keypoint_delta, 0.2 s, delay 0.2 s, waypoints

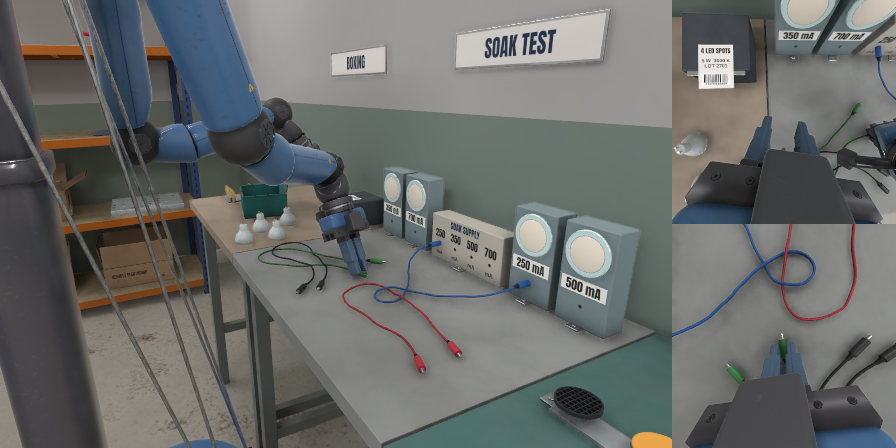R 39 375 902, 29 90 -32, -74 0 -67, 10. L -37 258 1131, 47 87 12, 24 0 -97, 34. Base. Camera 392, -1 29 96, 100 2 0

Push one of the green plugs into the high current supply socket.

R500495499492500495507500508 L500500500 B500500500
